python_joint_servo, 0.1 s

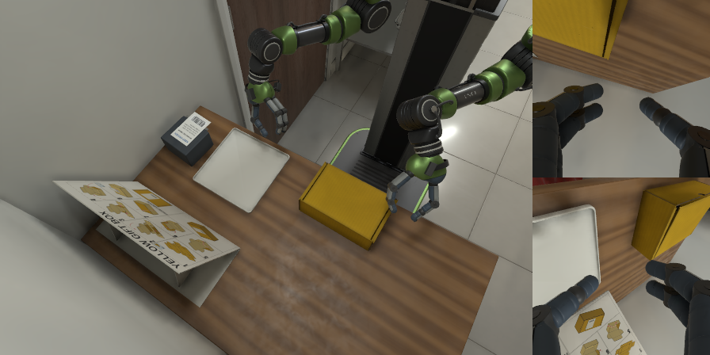R joints 27 -12 115 11 -77 -107, 464 -277 137, 46 61 -65, -18 78 60, 49, tips 0 -33 145, 12 33 147, -12 33 146. L joints -30 -12 112 -56 -89 -30, 514 147 162, 81 4 -58, -17 97 -16, 38, tips 0 28 145, 12 -27 147, -12 -27 146. Torso joints 775. Base. Camera 930 103 979, -34 -32 -88, -55 83 -9
right.servo_j([0.472, -0.211, 2.015, 0.187, -1.352, -1.871])
right.gripper.move(0.049)
right.move_thumb(0.000, -0.033, 0.145)
right.move_index(0.012, 0.033, 0.147)
right.move_middle(-0.012, 0.033, 0.146)
left.servo_j([-0.522, -0.205, 1.950, -0.974, -1.549, -0.530])
left.gripper.move(0.038)
left.move_thumb(0.000, 0.028, 0.145)
left.move_index(0.012, -0.027, 0.147)
left.move_middle(-0.012, -0.027, 0.146)
torso.move(0.775)
base.move(0.000, 0.000, 0.000)

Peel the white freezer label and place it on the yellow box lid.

right.servo_j([0.606, -0.210, 1.961, 0.269, -1.330, -1.811])
right.gripper.move(0.042)
right.move_thumb(0.000, -0.028, 0.144)
right.move_index(0.012, 0.028, 0.146)
right.move_middle(-0.012, 0.029, 0.145)
left.servo_j([-0.487, -0.137, 1.966, -0.832, -1.631, -0.641])
left.gripper.move(0.042)
left.move_thumb(0.000, 0.030, 0.145)
left.move_index(0.012, -0.029, 0.147)
left.move_middle(-0.012, -0.030, 0.146)
